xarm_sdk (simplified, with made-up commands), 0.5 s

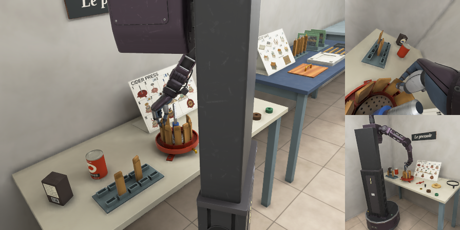R 219 -339 129, -8 16 -98, 76 65 4, 0, tips 13 32 105, 13 47 106, 5 37 58, -8 34 51, -18 33 47. Base. Camera -186 537 670, 33 -82 -47, -94 -34 -8
arm.set_servo_cartesian([219.4, -338.7, 129.0, 177.5, -9.9, 131.3])
arm.set_gripper_position(0)
arm.move_thumb(12.6, 32.5, 104.6)
arm.move_index(13.5, 46.8, 105.7)
arm.move_middle(5.3, 37.0, 57.6)
arm.move_ring(-8.3, 34.4, 51.4)
arm.move_little(-17.6, 33.2, 46.9)
base.move(0.0, 0.0, 0.0)

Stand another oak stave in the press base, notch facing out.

arm.set_servo_cartesian([218.1, -339.5, 126.2, 177.5, -9.9, 131.3])
arm.set_gripper_position(80)
arm.move_thumb(12.1, 23.2, 103.8)
arm.move_index(12.3, 55.7, 105.0)
arm.move_middle(5.3, 37.0, 58.2)
arm.move_ring(-8.3, 34.4, 52.4)
arm.move_little(-17.7, 33.2, 47.4)
base.move(0.0, 0.1, 0.0)
